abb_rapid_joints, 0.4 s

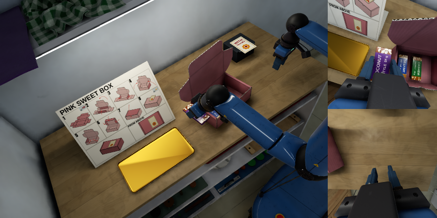R joints 0 -3 110 0 -99 0, 443 -216 93, 14 0 -99, 0 -100 0, 32. L joints 3 -3 110 2 -74 -5, 537 234 132, 55 -1 -83, -2 -100 -1, 47. Torso joints 776. Base. Camera 82 612 927, 55 -30 -78, -66 -72 -19
T_ROB_R: MoveAbsJ [0.3,-3.0,110.1,0.2,-99.1,0.0], vmax, fine, tool0;
T_ROB_R: g_MoveTo 31.6;
T_ROB_L: MoveAbsJ [3.4,-2.7,110.3,2.4,-74.2,-4.9], vmax, fine, tool0;
T_ROB_L: g_MoveTo 47.2;
Set_torso [776.5];
Set_base [0.0,0.0,0.0];

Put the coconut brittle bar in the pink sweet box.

T_ROB_R: MoveAbsJ [0.3,-3.0,110.1,0.2,-99.1,-0.1], vmax, fine, tool0;
T_ROB_L: MoveAbsJ [-13.8,-0.5,105.2,-7.4,-71.6,12.9], vmax, fine, tool0;
T_ROB_L: g_MoveTo 41.6;
Set_base [0.1,-0.1,0.0];
